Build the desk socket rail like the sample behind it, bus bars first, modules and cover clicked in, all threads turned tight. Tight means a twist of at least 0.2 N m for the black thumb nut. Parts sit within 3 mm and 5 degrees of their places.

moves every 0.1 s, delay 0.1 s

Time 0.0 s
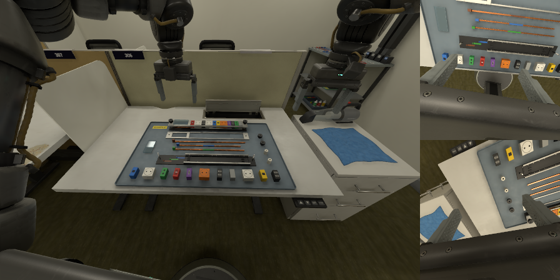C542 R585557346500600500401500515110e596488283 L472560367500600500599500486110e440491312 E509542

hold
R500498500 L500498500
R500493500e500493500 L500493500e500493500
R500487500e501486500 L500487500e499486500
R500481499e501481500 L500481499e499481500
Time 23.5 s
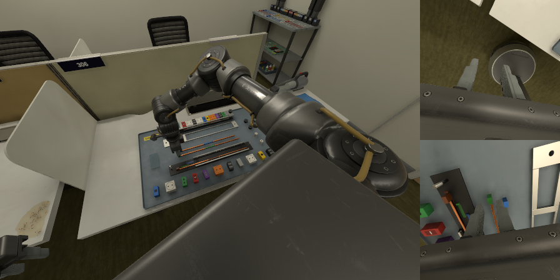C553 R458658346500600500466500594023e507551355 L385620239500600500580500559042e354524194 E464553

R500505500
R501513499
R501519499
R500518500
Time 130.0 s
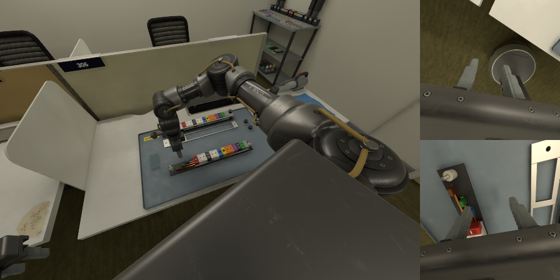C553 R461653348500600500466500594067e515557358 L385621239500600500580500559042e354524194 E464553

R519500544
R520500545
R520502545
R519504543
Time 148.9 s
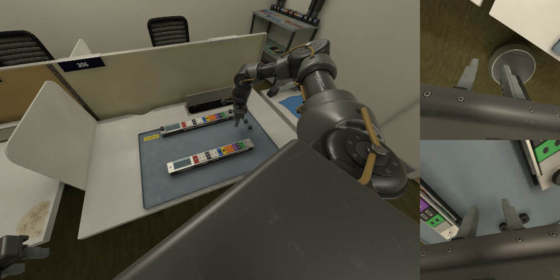C553 R542651397500600499500501600042e579549361 L385621239500600500580500559042e354524194 E464553

R538508533501505500500
R530513527500504499500
R522515519500503499500
R510510510
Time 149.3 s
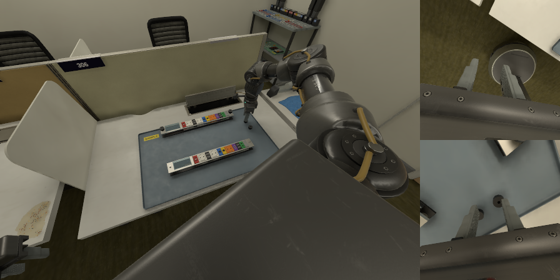C553 R556654409500600500507500600042e578553361 L385621239500600500580500559042e354524194 E464553

hold
R500500500501500500500
hold
R499501500
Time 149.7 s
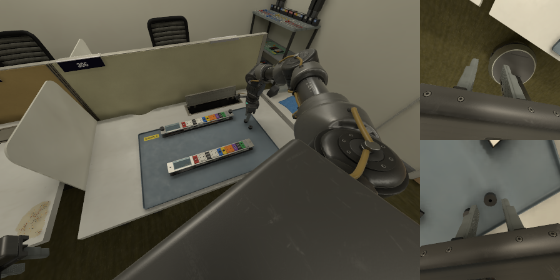C553 R561658413500600500508500600042e576556361 L385621239500600500580500559042e354524194 E464553

R499511501
R500521501
R500521500
R500515499
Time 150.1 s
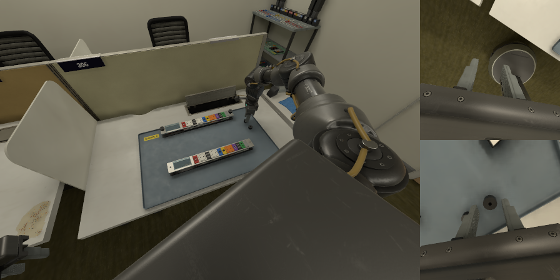C553 R561662413500600500509500600042e574559362 L385621239500600500580500559042e354524194 E464553

R500507500
hold
hold
R501500499500500500460
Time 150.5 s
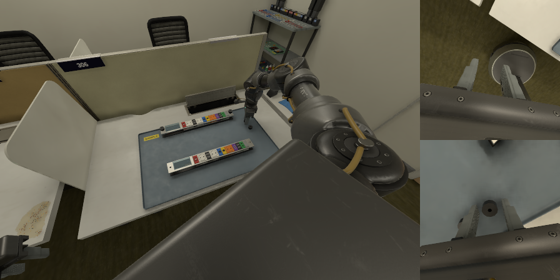C553 R560666413500600500509500600042e573562362 L385621239500600500580500559042e354524194 E464553

R501500500500500500460
R500500500500500500460
R500500500500500500460
hold
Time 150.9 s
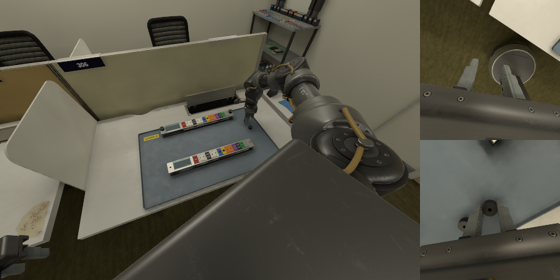C553 R560666413500600500509500600026e573562362 L385621239500600500580500559042e354524194 E464553

hold
R500498500
R500488500
R498477498
R491469492
